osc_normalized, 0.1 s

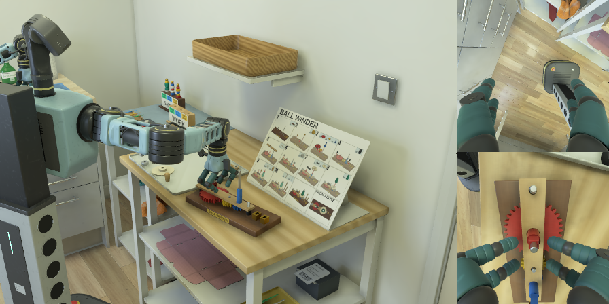R 287 -481 863, 0 -1 -100, 96 -28 0, 36, tips 19 -26 111, 19 26 111, -19 26 111, -19 -27 111. L 302 370 1046, 0 0 -100, 0 -100 0, 112, tips 19 66 131, 19 -66 131, -19 -66 131, -19 66 131. Base. Camera -960 -1182 1620, 81 43 -40, 47 -88 0

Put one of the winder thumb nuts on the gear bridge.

[0.000, 0.000, 0.030, 0.000, 0.000, 0.000, 0.36, 0.000, 0.000, 0.000, 0.000, 0.000, 0.000, 0.000, 0.000, 0.000, 0.000, 0.000, 0.000, 0.000, 0.000, 0.000, 0.000, 0.000, 0.000, -1.00, 0.000, 0.000, 0.000, 0.000, 0.000, 0.000, 0.000, 0.000, 0.000, 0.000, 0.000, 0.000, 0.000, 0.000, 0.000]
